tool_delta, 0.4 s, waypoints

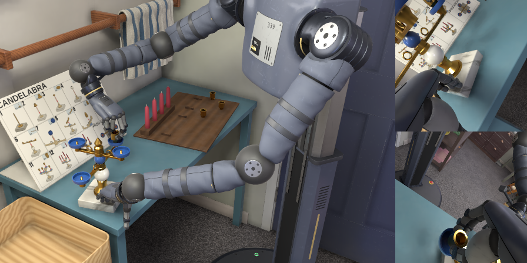R -248 698 1206, 0 100 0, 85 0 -52, 20, tips 15 29 124, 24 64 125, 6 63 125, -10 42 56, -22 41 51. L -214 848 1002, -17 98 9, 51 17 -84, 96, tips 15 12 123, 21 -98 126, 4 -106 125, -13 -107 122, -28 -104 102. Base. Camera 882, 1 49 87, 100 -3 0

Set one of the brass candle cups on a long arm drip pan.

R500500501501500587485t501513497i499494498m500493498r500500501l500500500 L500501498499500500499t500500500i501505501m500500501 B500500500
